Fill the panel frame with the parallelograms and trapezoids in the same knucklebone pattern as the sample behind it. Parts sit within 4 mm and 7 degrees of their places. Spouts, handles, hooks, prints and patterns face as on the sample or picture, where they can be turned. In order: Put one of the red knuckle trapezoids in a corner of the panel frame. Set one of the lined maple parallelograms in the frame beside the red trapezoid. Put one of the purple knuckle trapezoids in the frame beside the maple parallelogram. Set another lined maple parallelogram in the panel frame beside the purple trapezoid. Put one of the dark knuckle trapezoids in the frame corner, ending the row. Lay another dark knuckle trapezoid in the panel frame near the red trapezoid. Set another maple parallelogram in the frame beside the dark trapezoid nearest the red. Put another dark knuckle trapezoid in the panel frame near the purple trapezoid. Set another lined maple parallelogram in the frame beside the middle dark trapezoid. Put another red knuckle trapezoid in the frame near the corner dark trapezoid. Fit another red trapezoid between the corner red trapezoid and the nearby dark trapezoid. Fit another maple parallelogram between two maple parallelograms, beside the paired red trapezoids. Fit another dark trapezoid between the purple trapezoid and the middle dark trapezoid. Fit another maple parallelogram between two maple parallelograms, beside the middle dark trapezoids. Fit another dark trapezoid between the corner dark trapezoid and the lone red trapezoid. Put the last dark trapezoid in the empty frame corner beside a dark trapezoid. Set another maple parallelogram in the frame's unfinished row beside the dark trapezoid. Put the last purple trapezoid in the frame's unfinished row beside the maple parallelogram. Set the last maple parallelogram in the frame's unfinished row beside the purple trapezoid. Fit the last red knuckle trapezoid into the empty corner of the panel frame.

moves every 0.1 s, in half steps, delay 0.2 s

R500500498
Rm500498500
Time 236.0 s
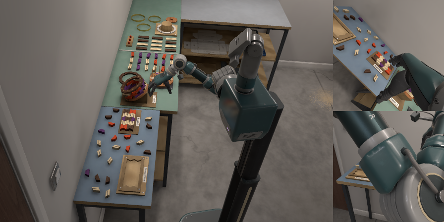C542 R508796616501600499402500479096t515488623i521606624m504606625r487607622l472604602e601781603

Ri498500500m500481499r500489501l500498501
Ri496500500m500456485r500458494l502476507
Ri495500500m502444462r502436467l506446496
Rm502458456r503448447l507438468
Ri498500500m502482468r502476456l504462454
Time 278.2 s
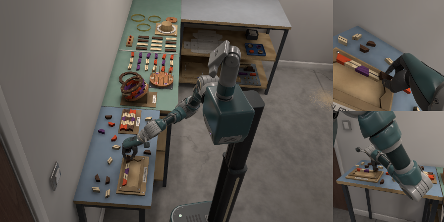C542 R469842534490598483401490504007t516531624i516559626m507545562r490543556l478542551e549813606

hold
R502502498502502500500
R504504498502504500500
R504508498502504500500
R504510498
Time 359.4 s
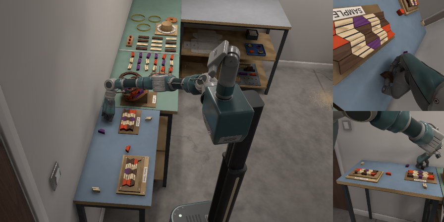C542 R429855622473595513518519403009t517529607i518563608m507543574r490540566l479539559e508777617

R506496498t501501498i501498498
R506486498t501504497i501496497m500500497r500500498l500501498
R504472496t501505497i501494497r500500497l501500497
R506454490500506500500m500500497l501501497
R510446480500512500500t500505497i501493497m500500497r500500497l501501497
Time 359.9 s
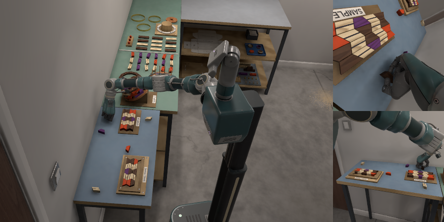C542 R429854622473595514518519403007t517530606i518561608m507543574r490540566l479539559e509777618

R520448460500520500500m500500497r500500497e548486550
R526458440498528500500m500500497l500500498e552484550
R536472416498536500500m500500497r500500497l500500498
R541486400498540500500
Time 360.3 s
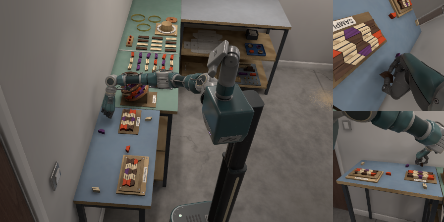C542 R431845618474595516511519402006t518531606i518561608m507543569r490540561l479540555e516775626

R545494390496540500500m500500497r500501497l500501498
R547498390496540500500
R547498390496540498500
R545498392496540498500t499505498m500501498r499501499l500501499
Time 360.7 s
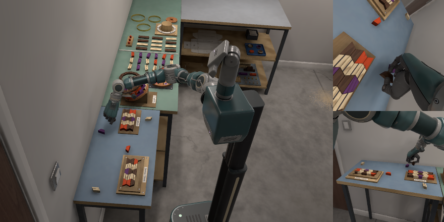C542 R437841603478595521489519402006t518531606i518561608m507543566r490540559l479540553e526772634

R545500392496542500500
R547500392496542500500
R547500392496542500500t500505497m500501499r500501499l500500499
R547500392496542500500
